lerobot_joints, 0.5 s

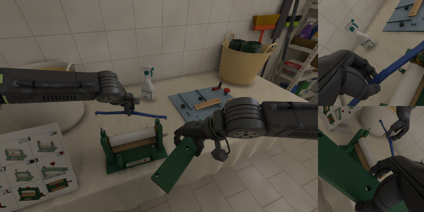R joints 107 62 -104 139 75 -53 37, 393 -116 280, 0 0 -100, 68 73 0, 52, tips 13 7 105, 21 72 105, 5 71 105, -9 36 47, -19 35 43. L joints 114 32 -117 103 71 -54 69, 573 78 281, 0 0 -100, -98 20 0, 7, tips 13 -30 104, 20 -50 105, 5 -49 105, -9 -36 47, -18 -35 43. Torso joints 743. Base. Camera 141 -8 660, 77 -6 -63, -7 -100 0
{"right_j1.pos": 107.5, "right_j2.pos": 62.2, "right_j3.pos": -104.5, "right_j4.pos": 139.4, "right_j5.pos": 74.6, "right_j6.pos": -53.2, "right_j7.pos": 37.0, "right_grip.pos": 64, "right_thumb_x.pos": 13.4, "right_thumb_y.pos": 7.0, "right_thumb_z.pos": 104.6, "right_index_x.pos": 20.7, "right_index_y.pos": 71.6, "right_index_z.pos": 105.3, "right_middle_x.pos": 5.2, "right_middle_y.pos": 71.5, "right_middle_z.pos": 105.0, "right_ring_x.pos": -9.0, "right_ring_y.pos": 36.3, "right_ring_z.pos": 47.3, "right_little_x.pos": -18.5, "right_little_y.pos": 34.7, "right_little_z.pos": 42.9, "left_j1.pos": 113.8, "left_j2.pos": 31.6, "left_j3.pos": -117.2, "left_j4.pos": 102.8, "left_j5.pos": 70.8, "left_j6.pos": -53.8, "left_j7.pos": 69.4, "left_grip.pos": 9, "left_thumb_x.pos": 13.1, "left_thumb_y.pos": -29.6, "left_thumb_z.pos": 104.0, "left_index_x.pos": 19.9, "left_index_y.pos": -50.0, "left_index_z.pos": 104.8, "left_middle_x.pos": 5.0, "left_middle_y.pos": -49.4, "left_middle_z.pos": 104.7, "left_ring_x.pos": -8.9, "left_ring_y.pos": -35.9, "left_ring_z.pos": 47.1, "left_little_x.pos": -18.5, "left_little_y.pos": -35.1, "left_little_z.pos": 43.0, "t1.pos": 743.3, "forward.pos": 0.0, "left.pos": 0.0, "turn_left.pos": 0.0}

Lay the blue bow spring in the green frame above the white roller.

{"right_j1.pos": 107.7, "right_j2.pos": 62.3, "right_j3.pos": -104.3, "right_j4.pos": 139.5, "right_j5.pos": 74.8, "right_j6.pos": -53.3, "right_j7.pos": 37.0, "right_grip.pos": 47, "right_thumb_x.pos": 15.1, "right_thumb_y.pos": 41.0, "right_thumb_z.pos": 96.6, "right_index_x.pos": 19.0, "right_index_y.pos": 54.4, "right_index_z.pos": 103.2, "right_middle_x.pos": 4.9, "right_middle_y.pos": 54.7, "right_middle_z.pos": 101.0, "right_ring_x.pos": -9.1, "right_ring_y.pos": 36.5, "right_ring_z.pos": 47.2, "right_little_x.pos": -18.2, "right_little_y.pos": 34.8, "right_little_z.pos": 42.8, "left_j1.pos": 112.4, "left_j2.pos": 28.6, "left_j3.pos": -117.7, "left_j4.pos": 103.5, "left_j5.pos": 65.8, "left_j6.pos": -62.1, "left_j7.pos": 87.3, "left_grip.pos": 0, "left_thumb_x.pos": 13.6, "left_thumb_y.pos": -42.7, "left_thumb_z.pos": 99.1, "left_index_x.pos": 19.1, "left_index_y.pos": -44.9, "left_index_z.pos": 103.1, "left_middle_x.pos": 4.7, "left_middle_y.pos": -42.6, "left_middle_z.pos": 101.7, "left_ring_x.pos": -9.1, "left_ring_y.pos": -36.2, "left_ring_z.pos": 47.0, "left_little_x.pos": -18.1, "left_little_y.pos": -35.1, "left_little_z.pos": 43.0, "t1.pos": 743.6, "forward.pos": 0.2, "left.pos": -0.2, "turn_left.pos": 0.0}
